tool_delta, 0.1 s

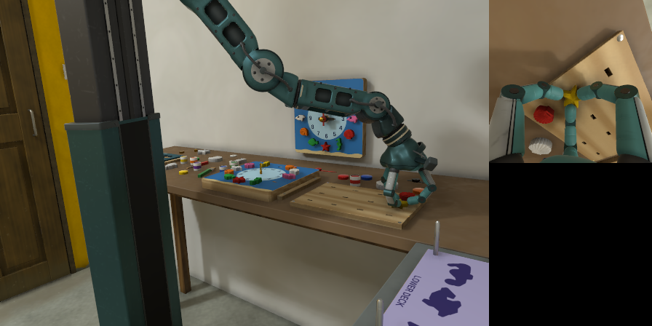R 356 306 802, 0 100 1, -95 0 31, 25, tips 0 -21 136, 18 10 136, -18 10 137. Base. Camera 325, -1 22 97, 100 6 0

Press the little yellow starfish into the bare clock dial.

R501500500500500500485t500504498i494497496m506496495
